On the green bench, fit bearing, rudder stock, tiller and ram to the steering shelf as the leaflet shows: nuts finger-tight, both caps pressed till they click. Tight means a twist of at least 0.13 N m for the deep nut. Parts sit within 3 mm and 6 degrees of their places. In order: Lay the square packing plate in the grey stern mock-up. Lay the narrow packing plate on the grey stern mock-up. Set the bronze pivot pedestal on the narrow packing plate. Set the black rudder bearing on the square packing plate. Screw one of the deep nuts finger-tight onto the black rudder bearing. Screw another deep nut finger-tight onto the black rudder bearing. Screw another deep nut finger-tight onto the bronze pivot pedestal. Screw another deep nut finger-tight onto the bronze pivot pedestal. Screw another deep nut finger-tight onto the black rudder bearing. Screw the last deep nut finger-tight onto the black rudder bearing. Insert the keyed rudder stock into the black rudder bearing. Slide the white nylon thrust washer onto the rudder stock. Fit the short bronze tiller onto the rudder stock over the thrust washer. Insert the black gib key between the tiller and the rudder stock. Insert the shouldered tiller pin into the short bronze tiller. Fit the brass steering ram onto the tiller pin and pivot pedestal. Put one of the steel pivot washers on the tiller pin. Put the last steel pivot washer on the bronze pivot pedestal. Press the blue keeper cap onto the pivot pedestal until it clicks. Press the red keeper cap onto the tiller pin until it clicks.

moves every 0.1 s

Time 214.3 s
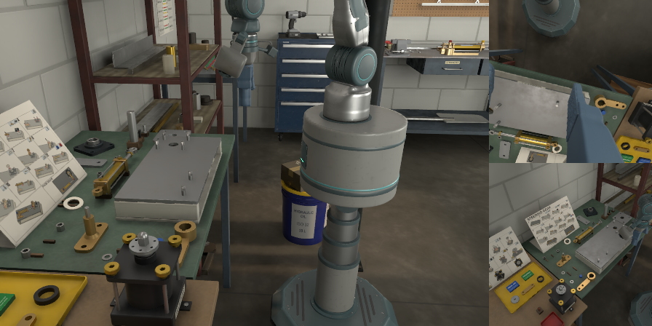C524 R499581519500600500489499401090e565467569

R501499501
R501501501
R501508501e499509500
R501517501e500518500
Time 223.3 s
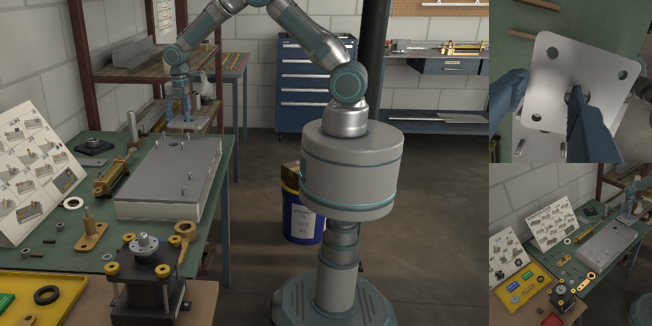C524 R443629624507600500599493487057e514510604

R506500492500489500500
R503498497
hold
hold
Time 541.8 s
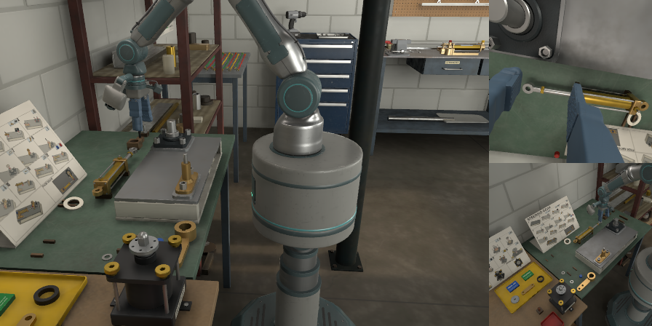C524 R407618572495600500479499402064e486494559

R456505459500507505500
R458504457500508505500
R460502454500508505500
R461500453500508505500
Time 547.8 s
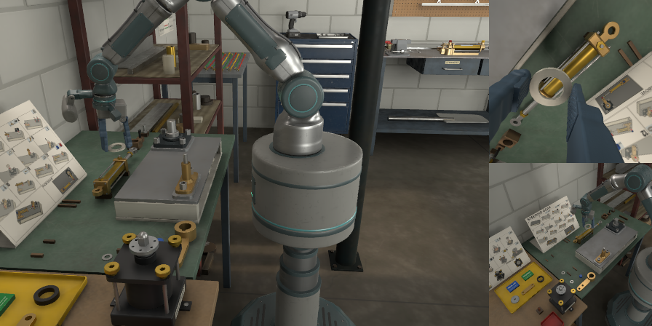C524 R391625548489599507409492460054e474502546

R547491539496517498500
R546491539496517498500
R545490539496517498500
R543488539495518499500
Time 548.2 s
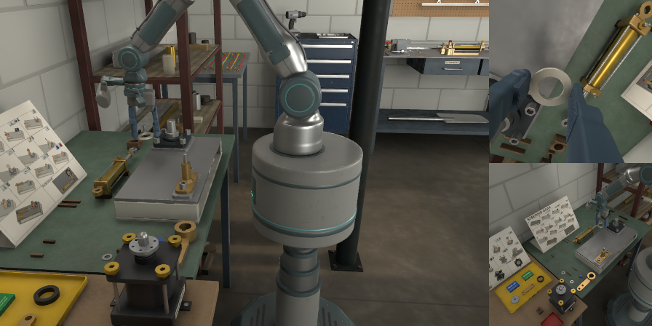C524 R413620567492600501401492488054e487493554

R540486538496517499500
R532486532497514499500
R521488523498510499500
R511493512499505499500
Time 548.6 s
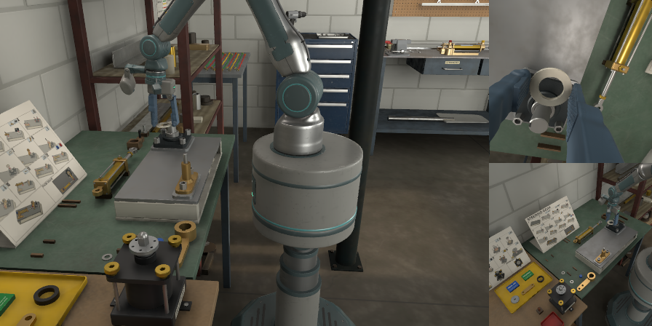C524 R425615580492600497401492508054e498488560

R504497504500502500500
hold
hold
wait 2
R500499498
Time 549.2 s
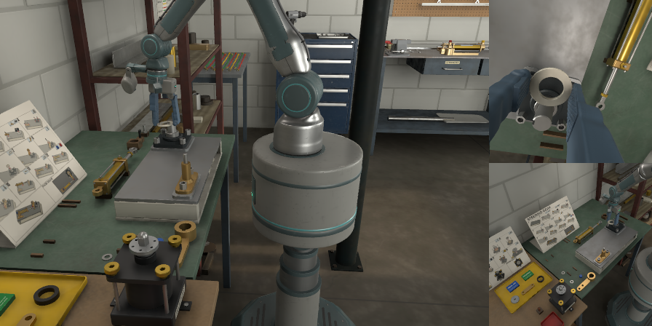C524 R425615580492600498401492509054e499488561

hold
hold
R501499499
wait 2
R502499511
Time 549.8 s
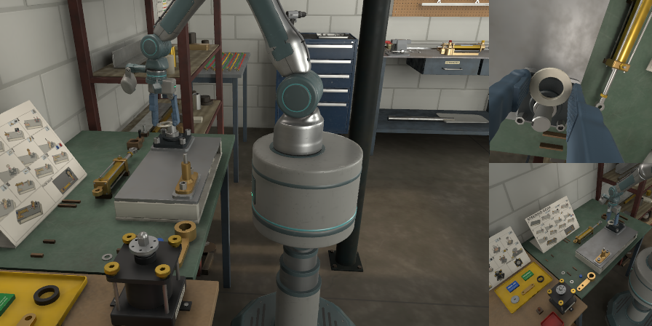C524 R425615580492600498401492508054e498488560

R504500523
R504500530
R504499532501500501500
R504500529
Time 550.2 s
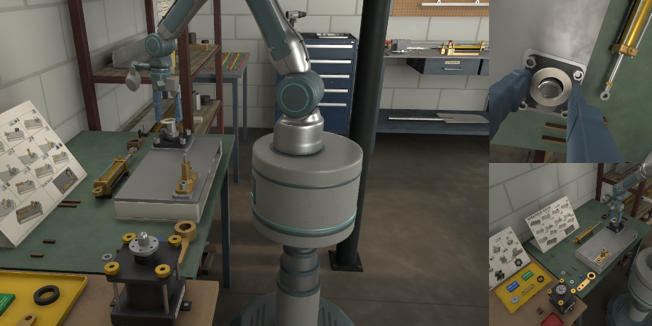C524 R426615592492600498401492508054e498489565

R504500522
R502500512
R501499503501500500500
R501499499
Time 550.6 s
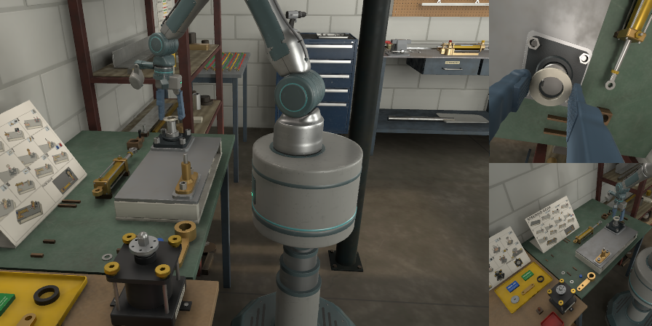C524 R427616598491600498401492508054e498489568

hold
hold
R501501499
R501503499
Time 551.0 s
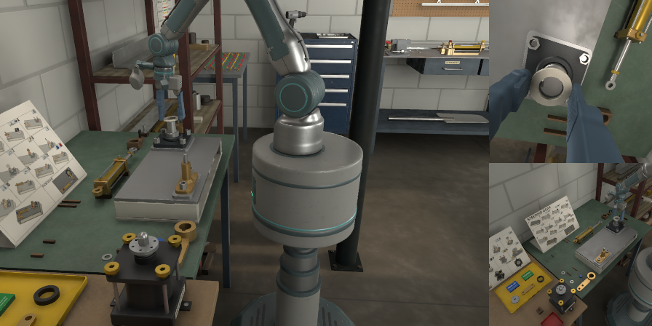C524 R427617598491600499401492508054e498490568

R501504499501500500500
R501504499
R501504499
R501504499
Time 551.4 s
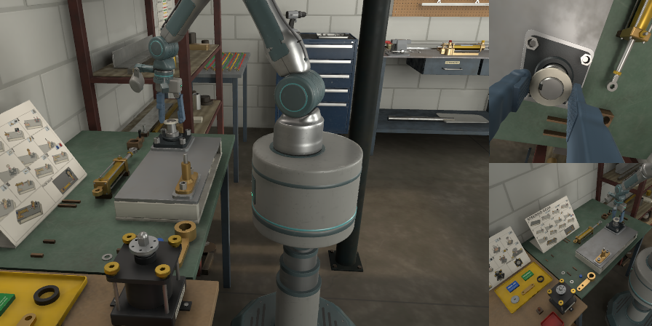C524 R427619598491600499401492508054e496490568

R501504499
R501505499
R501505500
R501504500
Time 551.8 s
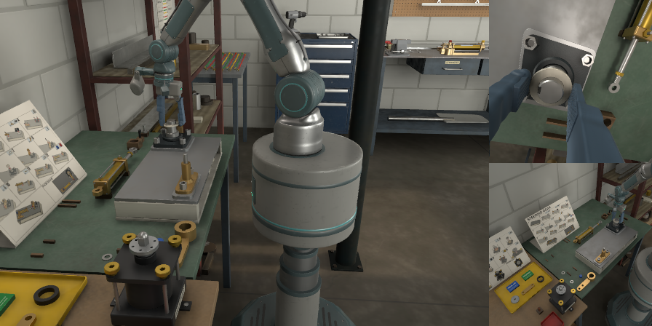C524 R427622598492600499401492508054e495491569

R501504499
R501504499
R501504499
R501504499
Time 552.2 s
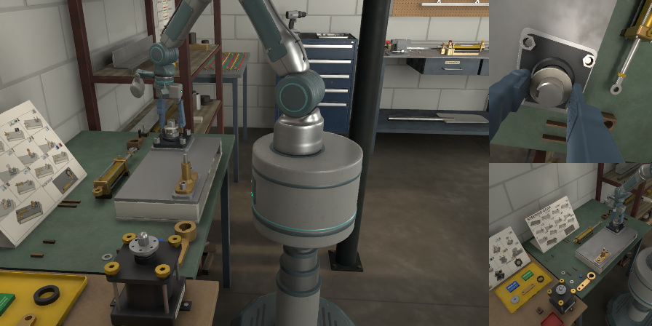C524 R427624598492600499401492508054e494492570

R501504499
R501504499
R501504499
R501504499
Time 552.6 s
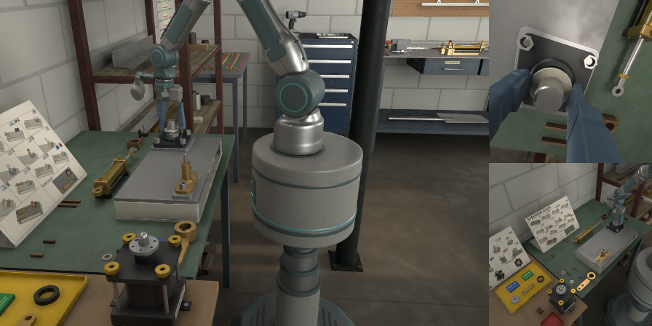C524 R427626598491600499401492508054e492493570

R501504499
R501504499
hold
R501499499
hold
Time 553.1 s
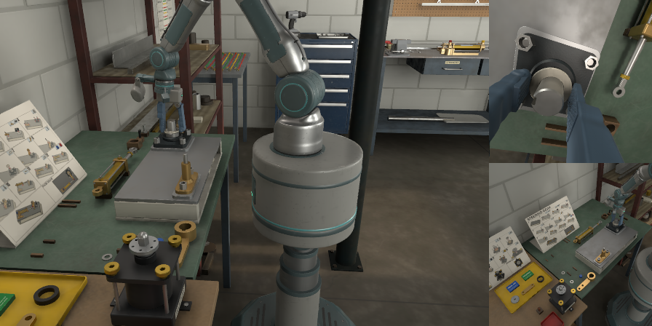C524 R427627598491600499401492508054e492493571

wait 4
R501499499500500500510
R501498499
hold
hold
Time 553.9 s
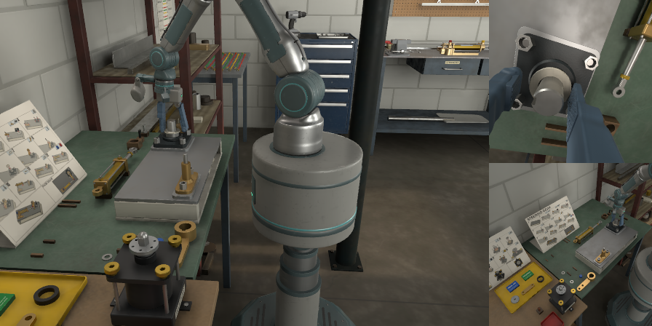C524 R427627598492600499401492508064e492493571

hold
hold
R500489499
R500480496500499500500
R505472481500493500500
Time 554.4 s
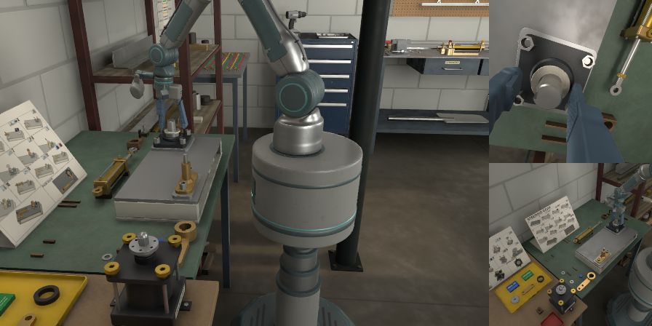C524 R426623598491600499401492508064e494492569

R510469464500487500500
R512466454500484500500
R513466452500484499500
R513466452500484499500
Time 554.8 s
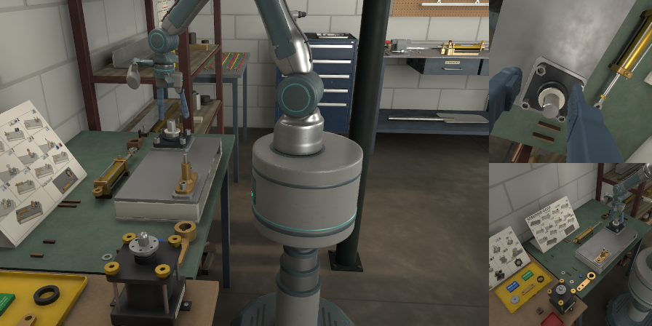C524 R430611583492600498401491489064e506484559

R513467451499483499500
R513469449499482499500
R513473447499481499500
R514479445499481499500
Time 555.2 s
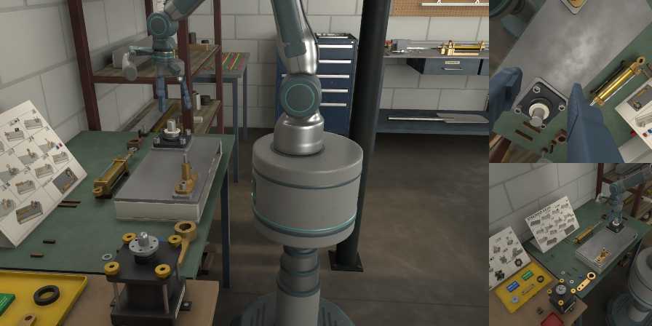C524 R436596558494600497408493461064e520480550

R515485444499481499500
R516491443499480499500
R516496442499479500500
R516498442499479500500
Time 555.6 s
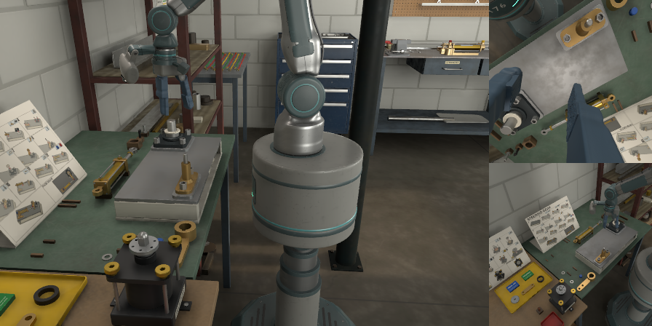C524 R443592533495600496424494435064e527478546

R516499442499480499500
R516500441499480499500
R516501441499479499500
R516504442499480499500
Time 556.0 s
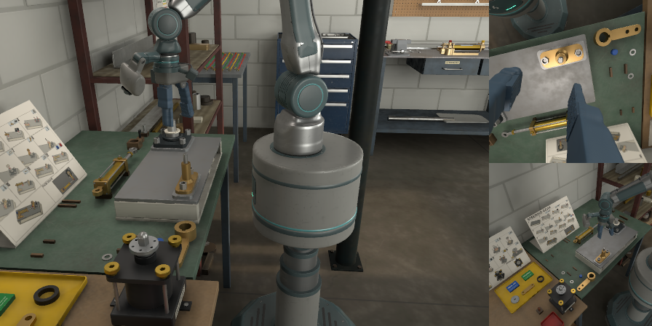C524 R450592508497600496447495415064e527478541

R515510444498481499500
R513522449498482499500
R512535456499484500500
R509545466499488500500
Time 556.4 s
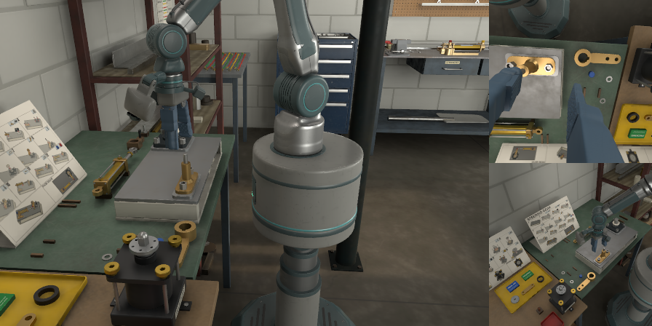C524 R455601486499600496472496404064e519481532

R508552474498491500500
R507555479498492500500
R507555480499493500500
R506555480499493500500
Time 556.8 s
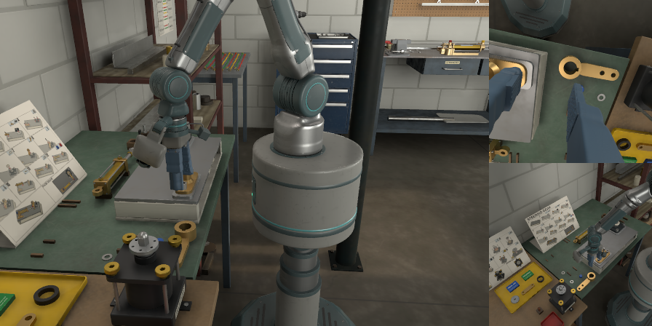C524 R458622476500600495483495402064e506488518

R506553481499493500500
R505544485499495500500
R504531490499496501500
R502516495
